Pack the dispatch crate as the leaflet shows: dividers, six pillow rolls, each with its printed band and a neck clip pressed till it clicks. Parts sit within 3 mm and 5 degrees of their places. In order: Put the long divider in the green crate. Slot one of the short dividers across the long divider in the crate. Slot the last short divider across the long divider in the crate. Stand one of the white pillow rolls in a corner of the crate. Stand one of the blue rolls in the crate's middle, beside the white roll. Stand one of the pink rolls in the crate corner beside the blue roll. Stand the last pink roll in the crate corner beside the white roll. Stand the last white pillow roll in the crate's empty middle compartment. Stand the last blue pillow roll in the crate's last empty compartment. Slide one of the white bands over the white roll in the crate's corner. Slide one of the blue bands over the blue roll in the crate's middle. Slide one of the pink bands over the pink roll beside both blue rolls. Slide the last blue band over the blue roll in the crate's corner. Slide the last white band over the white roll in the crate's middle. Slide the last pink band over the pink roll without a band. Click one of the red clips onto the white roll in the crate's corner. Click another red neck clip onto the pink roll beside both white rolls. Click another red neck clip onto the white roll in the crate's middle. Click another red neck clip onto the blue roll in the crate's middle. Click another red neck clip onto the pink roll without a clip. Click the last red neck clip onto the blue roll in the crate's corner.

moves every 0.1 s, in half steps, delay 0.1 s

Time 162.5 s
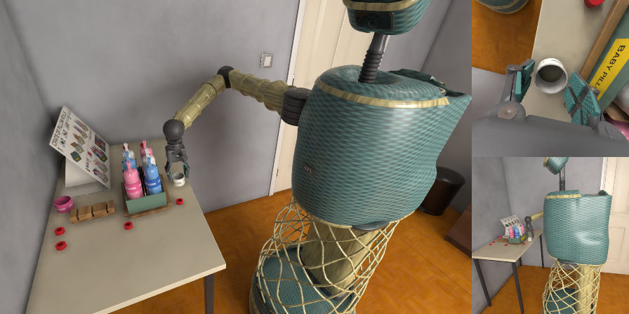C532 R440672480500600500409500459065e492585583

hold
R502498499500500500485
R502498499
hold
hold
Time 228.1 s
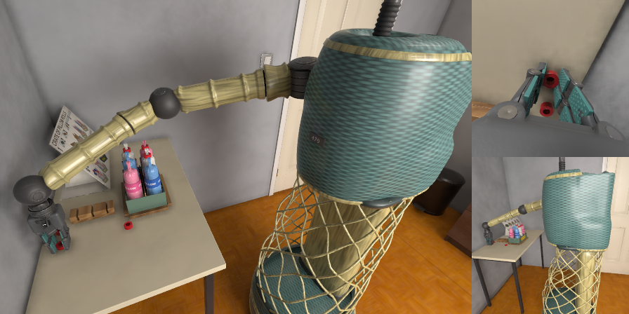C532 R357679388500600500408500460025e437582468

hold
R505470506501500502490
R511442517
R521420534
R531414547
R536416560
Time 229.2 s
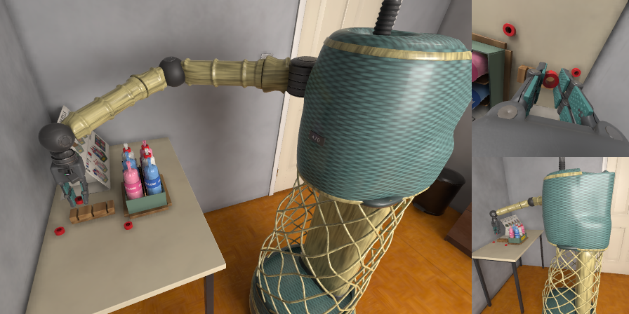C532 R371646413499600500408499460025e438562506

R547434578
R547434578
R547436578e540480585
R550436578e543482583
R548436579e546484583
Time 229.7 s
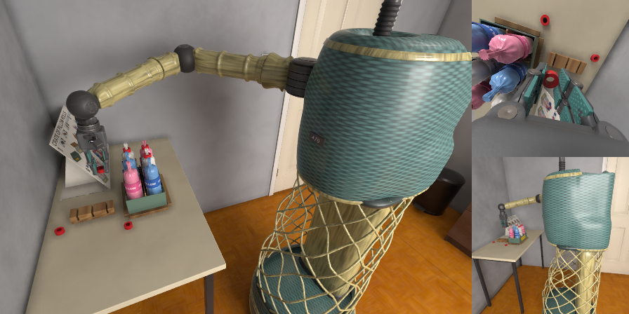C532 R384629434499600500408499460025e447554532

R547438578
R545448572
R540460562
R527476545
R516492528
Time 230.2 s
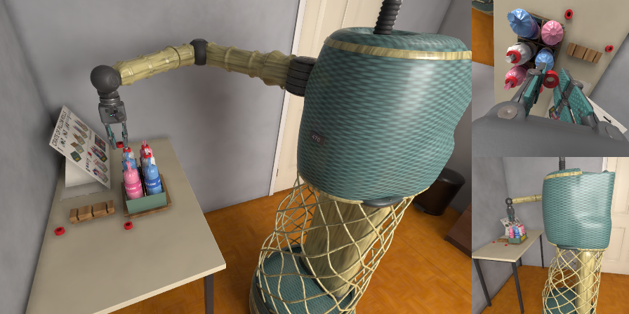C532 R395615454499600500408499460025e460550553

R509500511
hold
hold
hold
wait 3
R507514487
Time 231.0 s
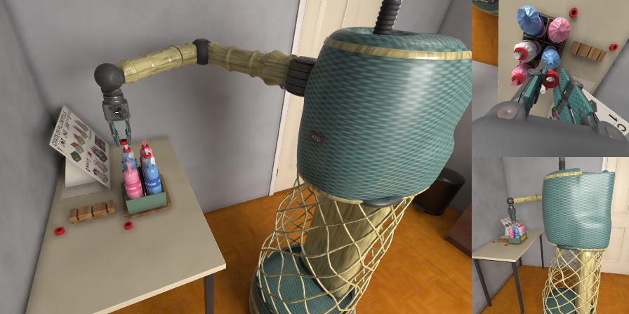C532 R396615456500600500408500460025e462550556

R516530478
R512534483
R505532494
R503532500
R503530500
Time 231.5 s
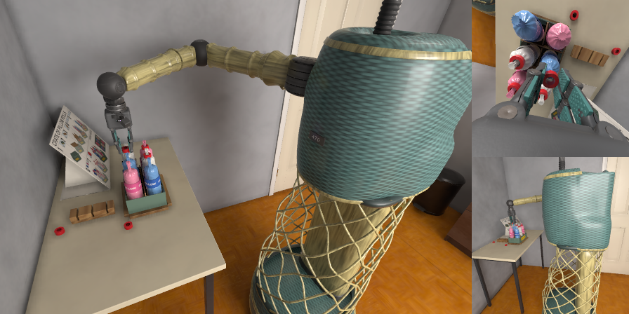C532 R398622453500600500408500460025e461551555

R502526499
R500524497
R502530499
R502534499
R502522499
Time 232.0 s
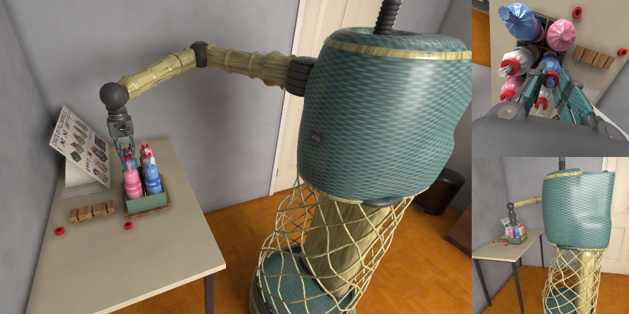C532 R399630453500600500408500460025e460553554

R502510499
R500510500
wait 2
R500506500
R500502500500500500515
R500500500
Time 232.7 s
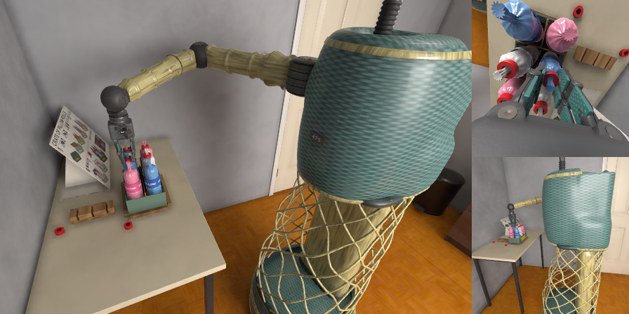C532 R399632453500600500408500460025e460553554

R502498499
hold
hold
hold
hold
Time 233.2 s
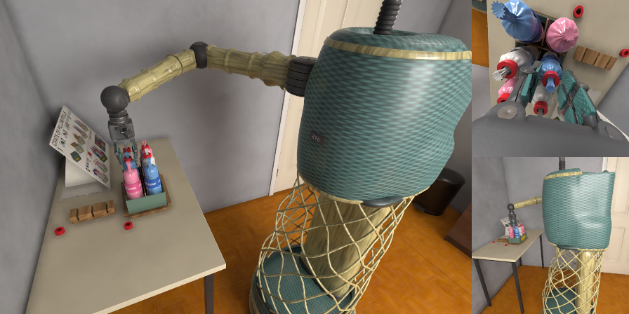C532 R399632453500600500408500460040e460553554

R500472500
R502444499
R498426494e500488500
R490428487
R470460470502502499500
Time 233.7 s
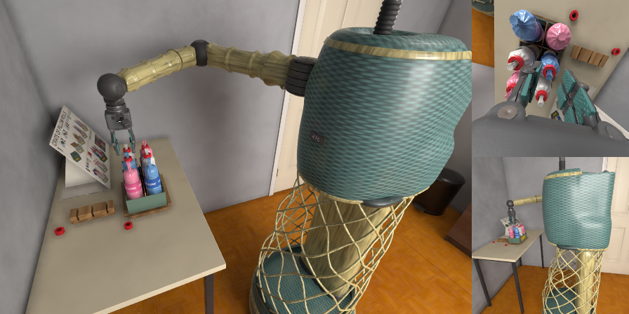C532 R398620452500600500408500460040e461551554

R451498452502504499497
R441532442500506500497
R439552441500506500500
R442562441500506500500e455526428
R442566441498506501500
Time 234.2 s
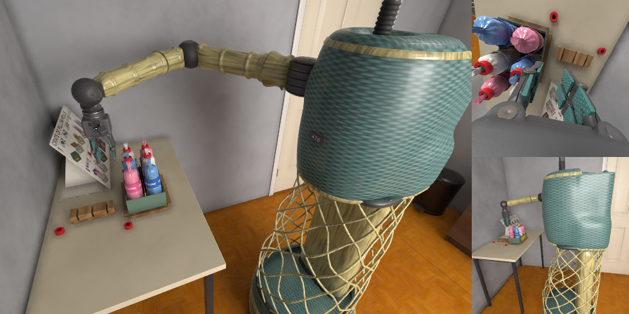C532 R384625439501600500407501464037e451550539

R442568441500506503500
R442566441500506503500
R444566440500506503500
R442564441500506503500
R442566441500506503500
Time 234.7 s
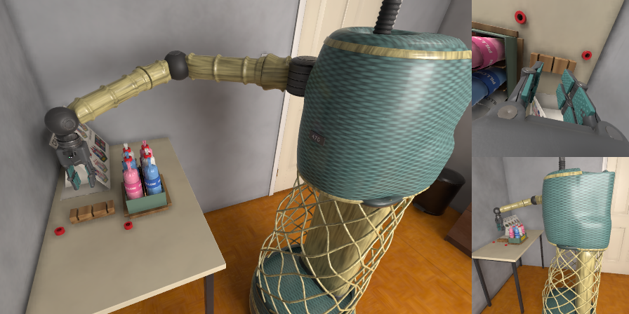C532 R368643423502600500405502469037e441558517

R442566444500506503500
R443568445500508503500e484548407
R444568447500508503500
R453564455
R464556462
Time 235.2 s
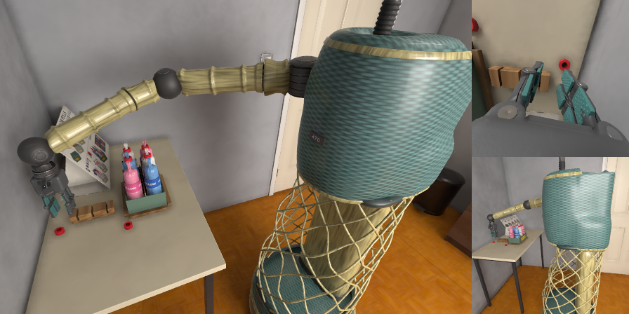C532 R352661408502600500403502475037e435570489

R477542477
R489528489
R496514495
hold
hold
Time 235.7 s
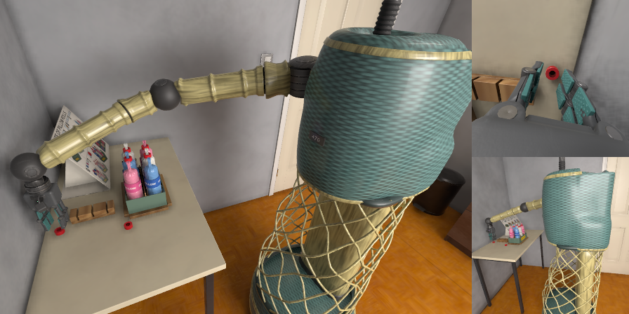C532 R348670403501600500403501475037e436576476

hold
hold
R500498503
hold
R500498503
hold
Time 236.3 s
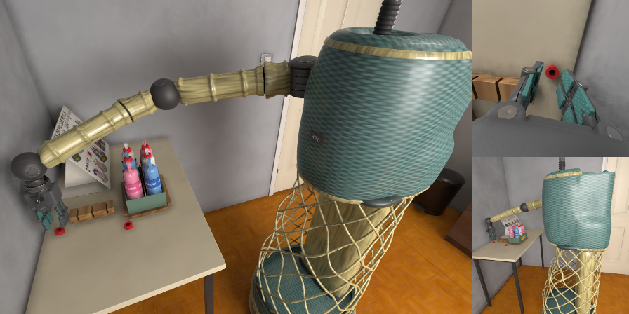C532 R347669403500600500403500475037e436576476

hold
hold
R497514500
R494530499
R496538498
R499534498
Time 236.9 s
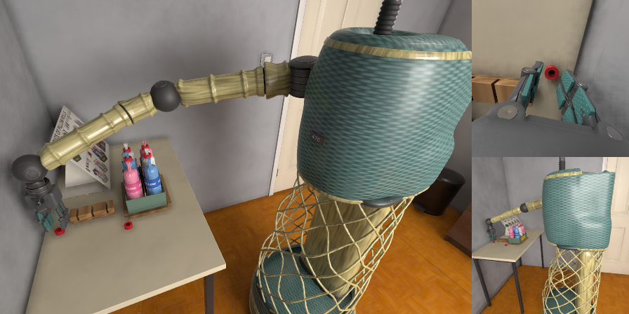C532 R347673404501600500403501475037e436578475

R502526499
R502514499
R502504499
hold
hold
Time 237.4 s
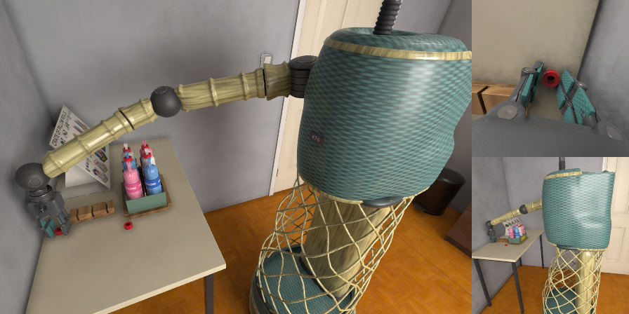C532 R346679403501600500403500475037e437582472

R500498500500500500481
hold
hold
hold
hold
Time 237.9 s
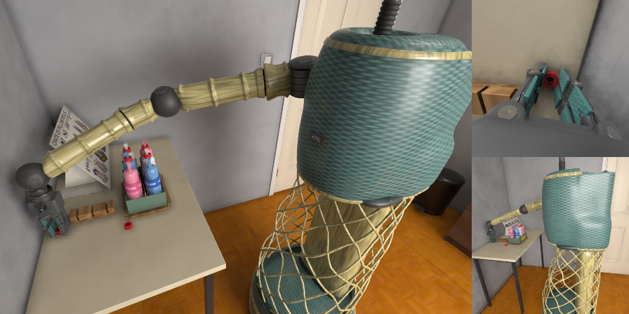C532 R346679403501600500403500475025e437582472

hold
R502500499500500500490
hold
R502500496
hold
hold
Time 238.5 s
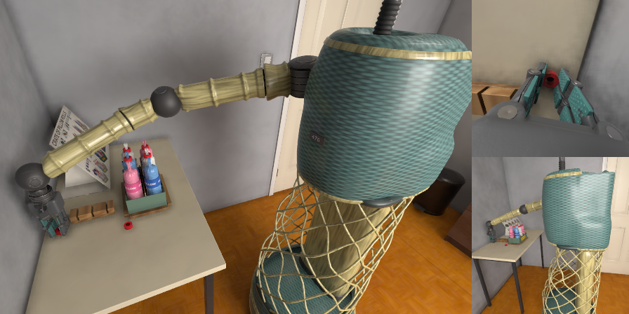C532 R347679403501600500403501475025e437582472

hold
R502474499
R503444500
R509414506
R521402511500498500500
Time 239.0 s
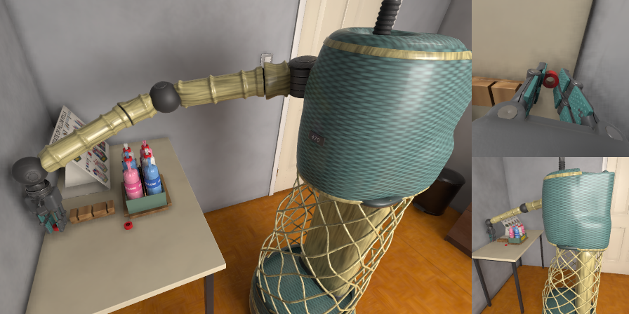C532 R347671403500600500403500475025e436578474

R534400522
R546408528500496497500
R556414533500494497500e508458587
R562420538500494497500
R568428543500494497500
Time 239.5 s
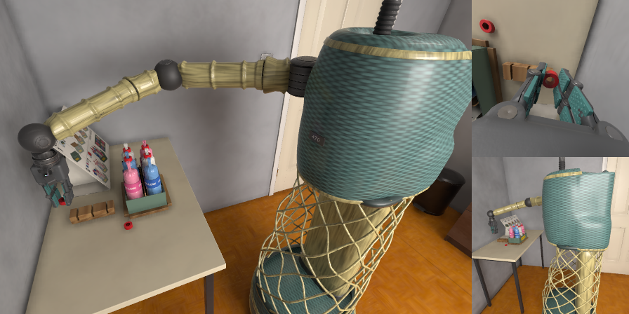C532 R359646410499600500404499472025e436563496

R572434545500494497500
R576440547500494497500
R579444548500494497500
R579444548500494497500
R579444548500494497500e535486579
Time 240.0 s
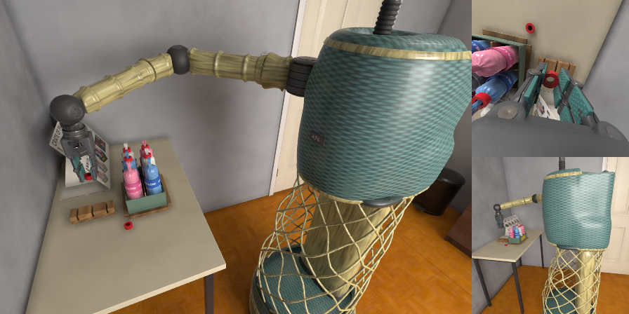C532 R379629423499600500406499466025e442553521

R581446549500494497500
R578450549500494497500
R572458545500494497500
R564468537503494498500
R545484526503496498500
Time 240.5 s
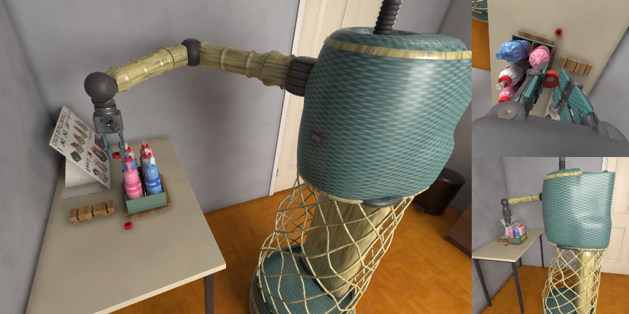C532 R399616437499600499408499461025e452549542

R527498515500498497500
R510502507
hold
hold
hold
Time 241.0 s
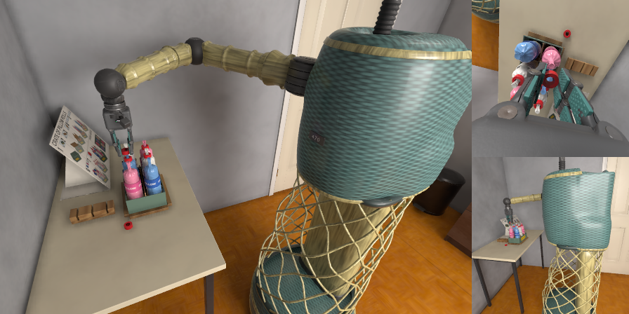C532 R404615440500600500408500460025e456548547

hold
hold
R502500499
hold
R502498496
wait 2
R501500502
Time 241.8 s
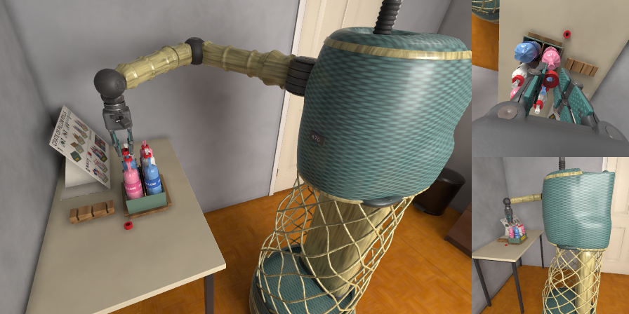C532 R404615439500600500408500460025e456548547

R504508495
R508522484
R508532481
R506534488
R503532498e498516497
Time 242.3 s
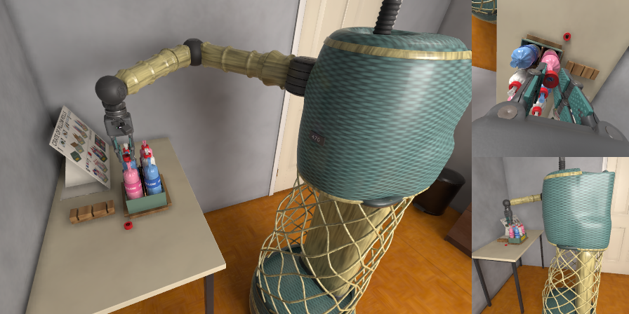C532 R405620437501600500408501460025e455549545

R503530500e499516498
R502528499e499512498
R502524499
R500526500
R500532500
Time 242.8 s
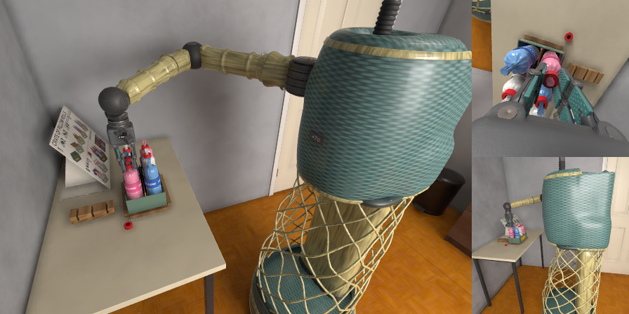C532 R406629437500600500408500460025e454552545

R502530499
hold
R502510499
hold
hold
R500506500
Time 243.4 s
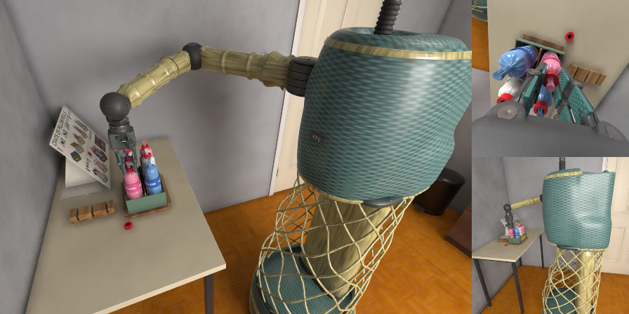C532 R406632437500600500408500460025e454553544

R502502499500500500515
hold
R502500499
hold
hold
hold
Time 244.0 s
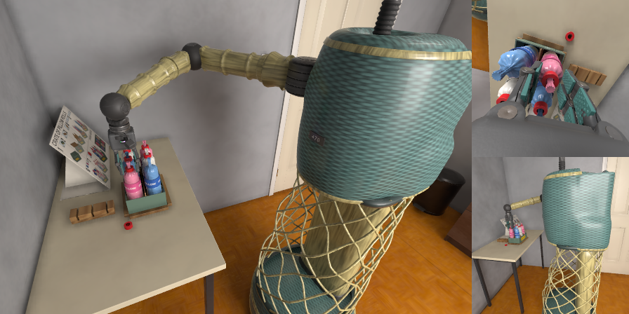C532 R406632437501600500408500460040e454553544

R500500500
hold
hold
R502472499
R500446497
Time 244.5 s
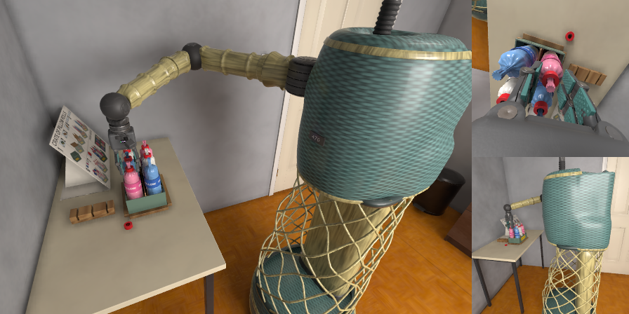C532 R406632437501600500408501460040e454553544

R503430490
R501432479
R499464453e478496464
R496504430500500500497
R496540420
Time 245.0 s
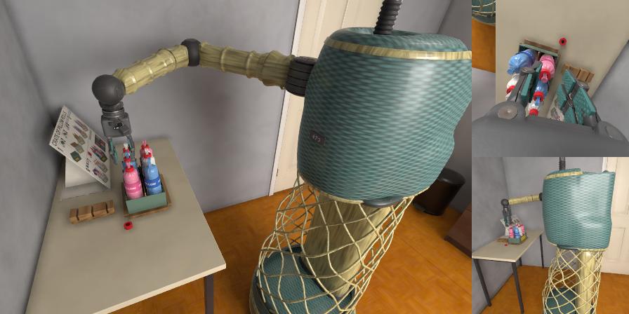C532 R406618429500600500408500460040e452549541

R496558422
R499574433
R500584447
R500594464
R500602480e491544474
